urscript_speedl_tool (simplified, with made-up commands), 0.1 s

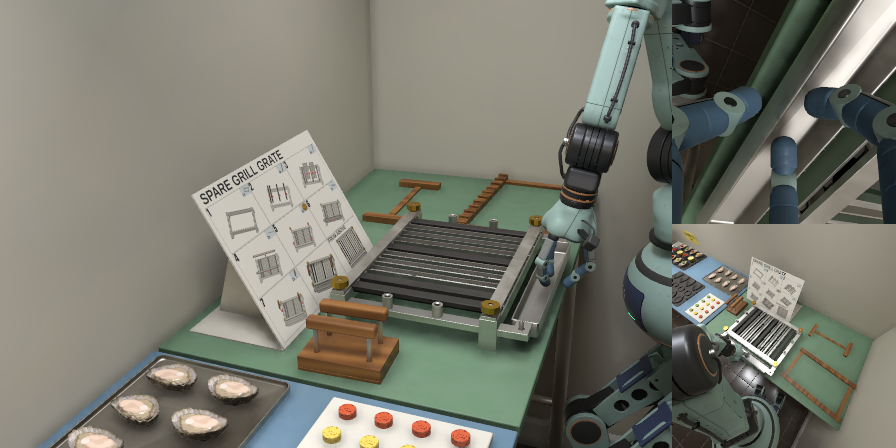R 375 617 1223, -17 98 6, -90 -17 41, 31, tips 0 -24 147, 20 11 147, -20 12 147. Base. Camera 664, -2 38 93, 100 4 0

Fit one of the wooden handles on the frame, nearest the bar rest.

speedl(in_tool([0.000, 0.005, -0.026, 0.00, 0.00, 0.00]), a=5)
rq_move(199)
set_thumb([0.000, 0.000, 0.000])
set_index([0.000, 0.000, 0.000])
set_middle([0.000, 0.000, 0.000])
set_base([0.000, 0.000, 0.00])
